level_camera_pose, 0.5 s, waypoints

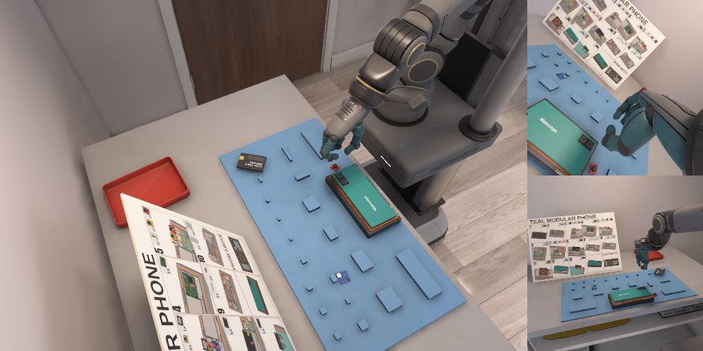R 122 554 440, 5 99 -10, -89 0 -45, 6, tips 14 26 91, 15 53 92, 5 37 63. Base. Camera 1490, -3 81 59, 100 4 0
R530638360505599490411500455006t500500500i500500500m500500500 B500500500

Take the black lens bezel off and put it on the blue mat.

R533659361505599489411500455006i499500500
